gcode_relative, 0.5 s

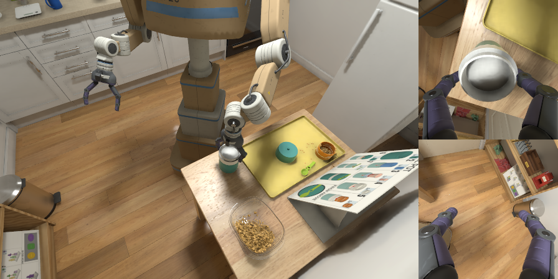R 380 -340 208, 61 -13 -78, 19 -93 31, 106, tips 0 -62 146, 0 61 147. L 441 236 100, 1 -1 -100, 37 93 0, 83, tips 0 50 145, 0 -50 146. Base. Camera 871 262 805, -56 -15 -82, -23 97 -2

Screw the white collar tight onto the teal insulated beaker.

T1 G91 G1 X-0.2 Y0.3 Z0.2 A0.0 B0.0 C0.0 S106.1
T2 G91 G1 X-0.2 Y-1.1 Z2.8 A-0.2 B0.1 C0.2 S68.0
